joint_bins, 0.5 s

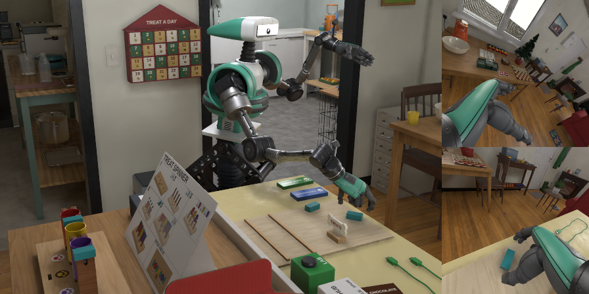R joints 43 27 27 63 37 -83 -20, 574 -472 867, 2 34 -94, 99 -10 -2, 79, tips 15 0 125, 24 94 126, 6 94 125, -10 40 66, -21 39 59. L joints 31 55 21 129 65 -82 96, 477 313 1221, 55 -74 -38, -77 -63 12, 96, tips 15 12 123, 21 -106 124, 4 -106 125, -13 -107 122, -28 -104 102. Torso joints 240. Base. Camera 721 -2051 1592, -35 88 -32, 93 36 -1

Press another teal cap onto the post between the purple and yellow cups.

127 127 128 123 130 133 122 189 128 131 128 128 124 128 128 124 128 128 128 128 128 128 128 128 128 128 128 128 128 128 255 128 128 128 128 128 128 128 128 128 128 128 128 128 128 128 128 128 128 128
